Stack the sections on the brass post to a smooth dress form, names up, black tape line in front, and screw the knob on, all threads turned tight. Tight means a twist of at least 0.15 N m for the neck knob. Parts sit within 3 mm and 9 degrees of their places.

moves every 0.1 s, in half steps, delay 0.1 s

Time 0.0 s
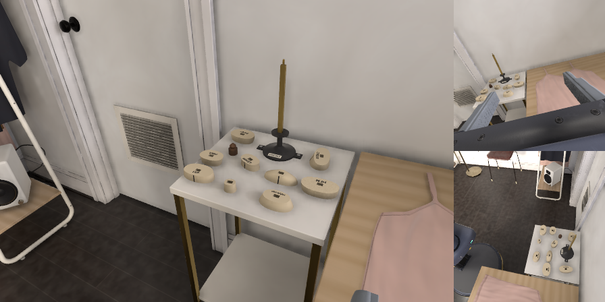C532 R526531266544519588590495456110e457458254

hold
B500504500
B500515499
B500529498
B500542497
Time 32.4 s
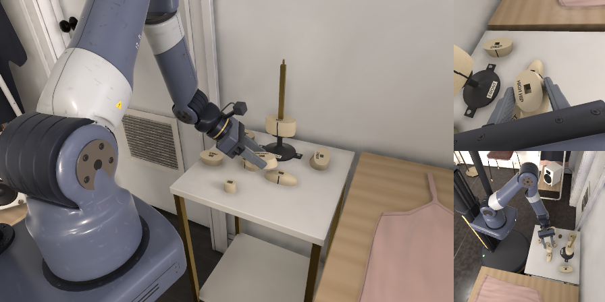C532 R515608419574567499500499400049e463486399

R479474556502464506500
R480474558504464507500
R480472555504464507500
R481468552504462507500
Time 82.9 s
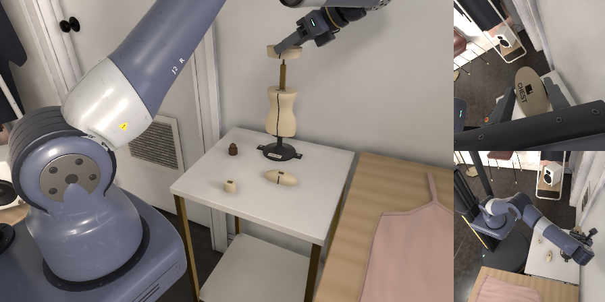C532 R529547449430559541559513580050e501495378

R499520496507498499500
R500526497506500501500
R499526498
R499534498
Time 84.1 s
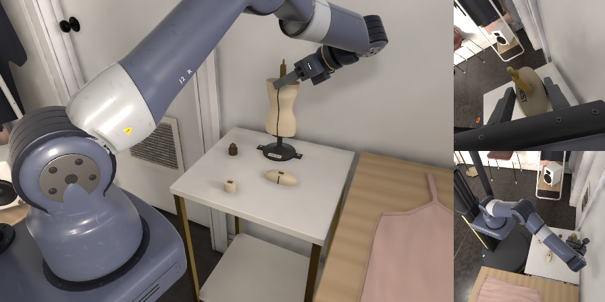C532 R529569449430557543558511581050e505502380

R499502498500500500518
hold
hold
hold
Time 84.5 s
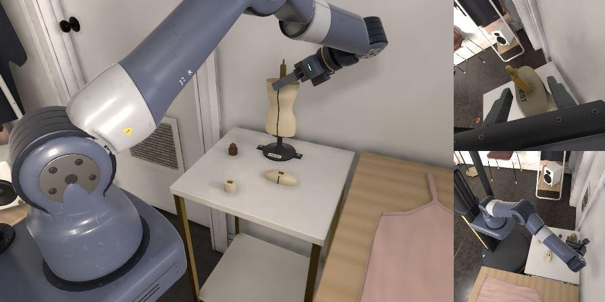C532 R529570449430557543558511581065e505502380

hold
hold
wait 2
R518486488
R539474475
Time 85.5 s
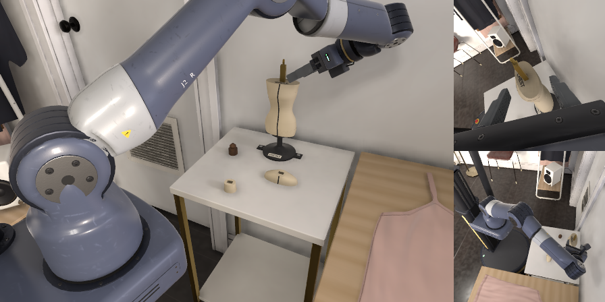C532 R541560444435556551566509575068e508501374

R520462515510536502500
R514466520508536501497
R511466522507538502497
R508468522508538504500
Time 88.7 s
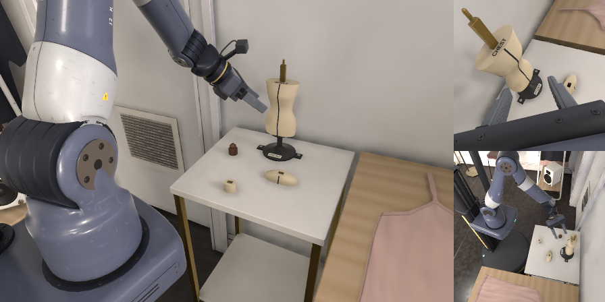C532 R515579436571568515518503402062e456470380

R512558464496536495500
R514560463496538495500
R514558463496538495500
R516556463498536494500
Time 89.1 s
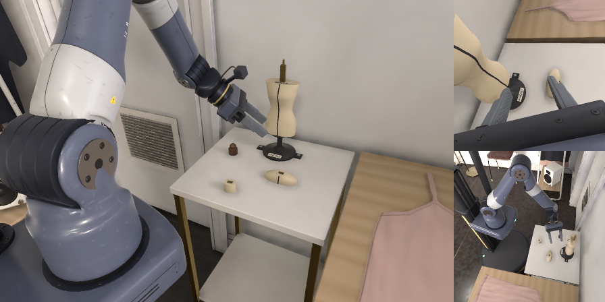C532 R517592428575566492489500401062e460480393

R515554464498536494500
R513552466498536494500
R510544471499528496500
R508532478499520496500
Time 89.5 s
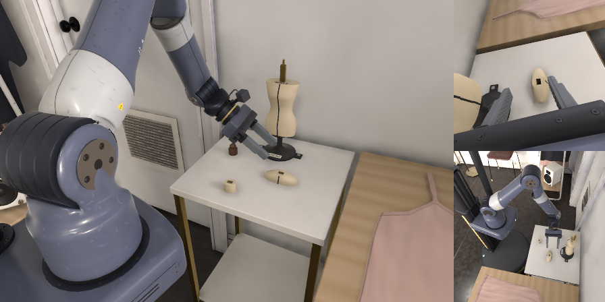C532 R521606420572562468459500409062e466494405

R504516486499512498500
hold
hold
hold
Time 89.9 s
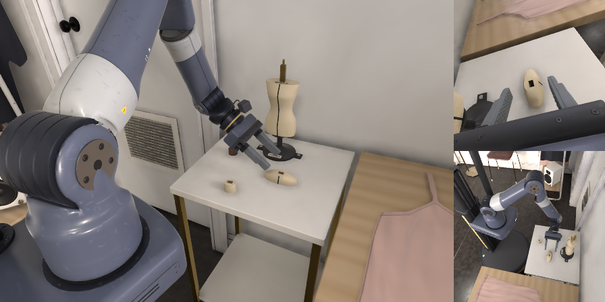C532 R522610418570561462452500412062e467497406

R508514494
R517528489
R523536487
R521536488
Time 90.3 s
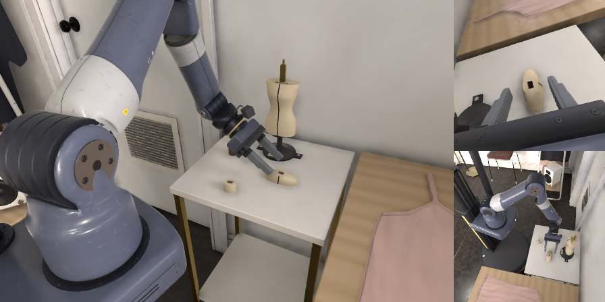C532 R524614416570561462453500412062e469499407

R518532488
R512524490
R506512495
hold
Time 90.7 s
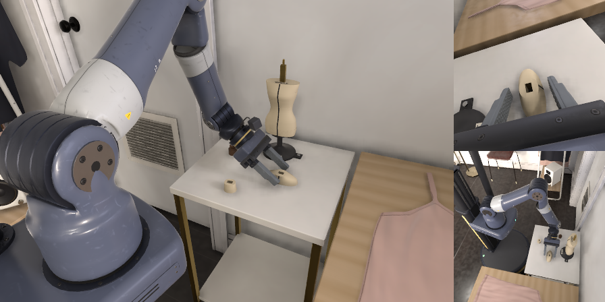C532 R528620414570561462453499412062e474505409

hold
R500498497502500499476
hold
R502498499500500500500
hold
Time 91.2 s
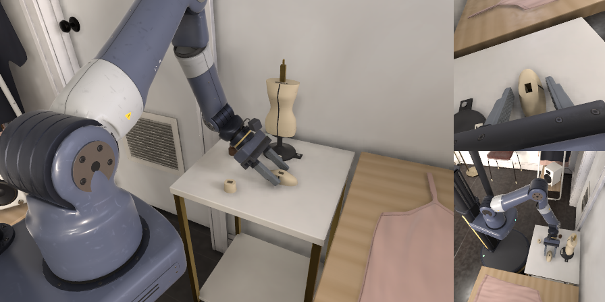C532 R528620414570561463453500412051e474505409

hold
hold
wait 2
R499476498
R499448498
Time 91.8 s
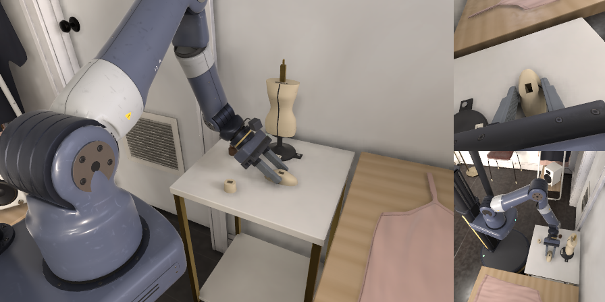C532 R528620414570561462453500412040e473503408

R494422499
R491404502
R489396506
R490394510
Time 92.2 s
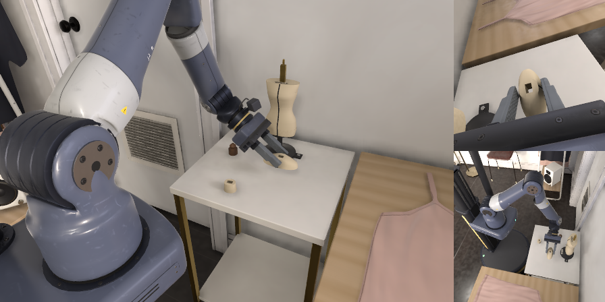C532 R527605415570561463453500412040e470493402

R493396514499502498500
R497394518
R500398526
R505398532
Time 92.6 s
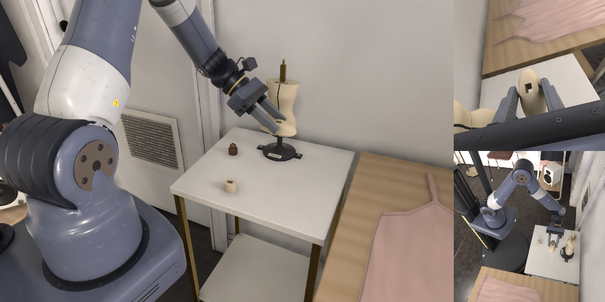C532 R525578419570560462452500412040e462477389

R506402536
R509400542
R512406549
R516416557
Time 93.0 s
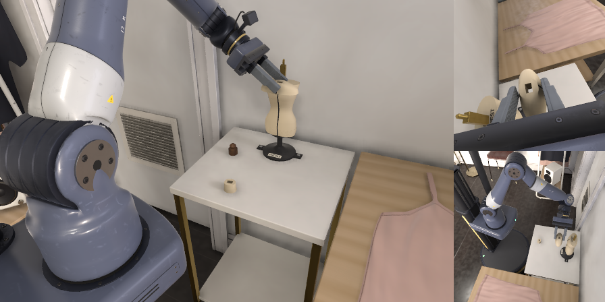C532 R527556429570560462452500412040e459474385

R519438570
R519464580
R515498563
R511518538500498500500
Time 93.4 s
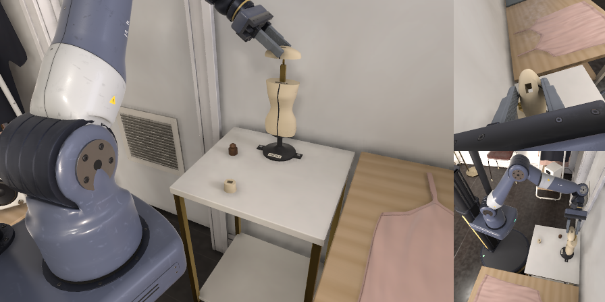C532 R530545443570561461452500412040e461478391

R506516516
hold
hold
hold
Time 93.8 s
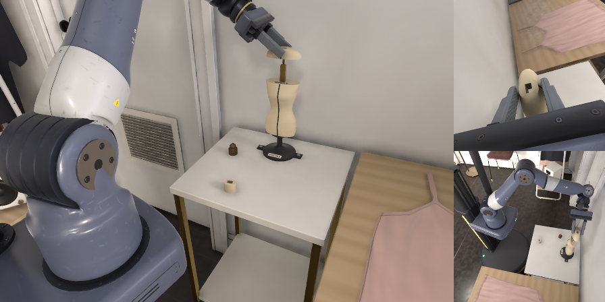C532 R531548448570561462452499412040e462483395

R500512497
R500524497
R500530497
R500530497
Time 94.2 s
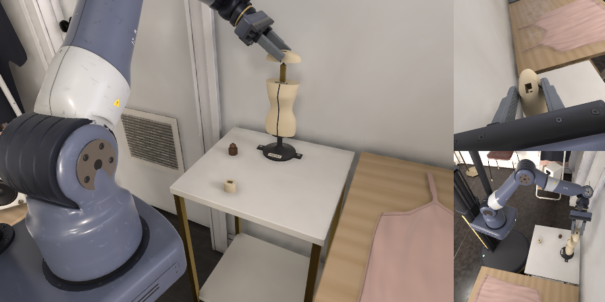C532 R531551448570560462453500412040e462483396

R500540497
R500548497
R500544497
R500534497
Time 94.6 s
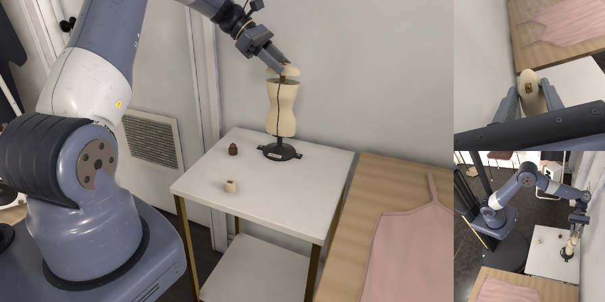C532 R532561448570560462452500412040e464487399

R499516496
hold
hold
hold
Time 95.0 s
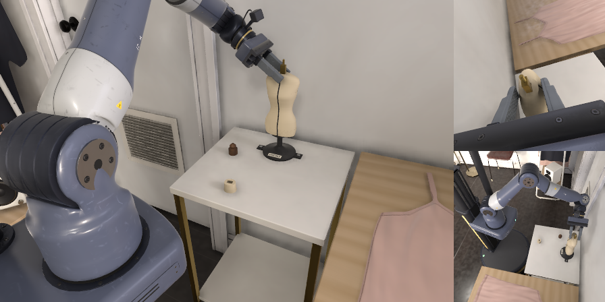C532 R532564448570560462452500412040e464488400

R500500497500500500518
hold
hold
hold
hold
